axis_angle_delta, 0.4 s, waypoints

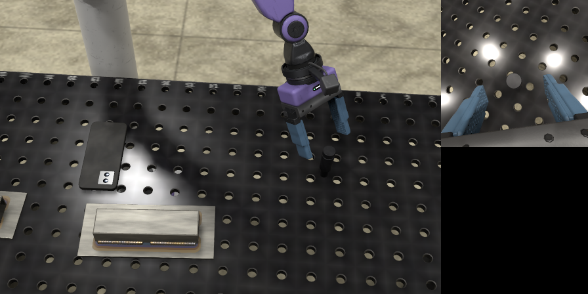R 629 62 92, 53 -4 -84, -7 -100 0, 80. Camera 1025 -517 993, -45 38 -81, 65 76 0

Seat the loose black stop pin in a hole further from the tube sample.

position: 1.8 -0.2 -3.1; rotation: 0.44 -0.38 -0.81 0.4; gripper: 4.9
